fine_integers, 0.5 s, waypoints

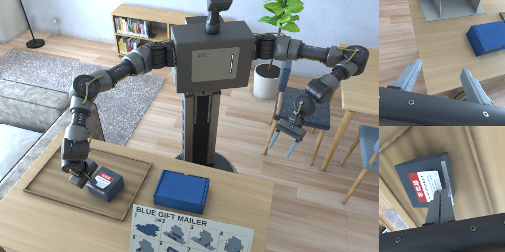R 465 -584 128, -22 18 -96, 74 -61 -28, 0. L 526 192 258, 45 -56 -69, -78 -63 0, 70. Base. Camera 1328 -338 1227, -71 13 -69, 17 98 1
46545,-58427,12825,-26082,-12262,1763,6,52572,19222,25811,23591,-11324,10024,6991,0,0,0

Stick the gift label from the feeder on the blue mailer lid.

46322,-58157,19911,-28282,-13306,145,0,52486,19221,25863,23591,-11325,10037,6991,-5,1,3
